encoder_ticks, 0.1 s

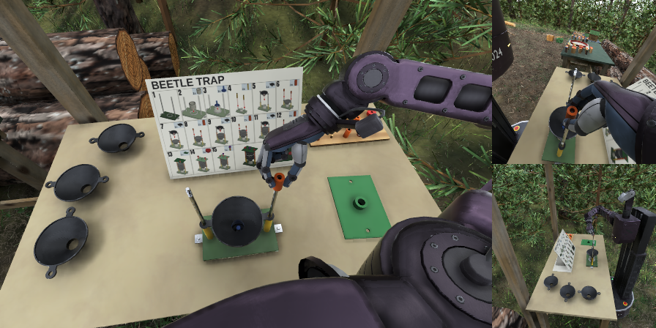R joints 77 86 -76 137 124 -58 -9, 270 -152 290, -41 25 -87, 50 87 1, 11, tips 13 26 104, 20 49 105, 5 50 105, -9 36 47, -19 36 43. Torso joints 666. Base. Camera 115 -29 634, 51 -20 -84, -37 -93 0
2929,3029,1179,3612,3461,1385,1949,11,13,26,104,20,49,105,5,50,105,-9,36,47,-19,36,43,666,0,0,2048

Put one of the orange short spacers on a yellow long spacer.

2908,3028,1165,3610,3444,1402,1933,0,12,33,102,20,47,104,5,45,103,-9,36,47,-18,36,43,666,0,0,2048
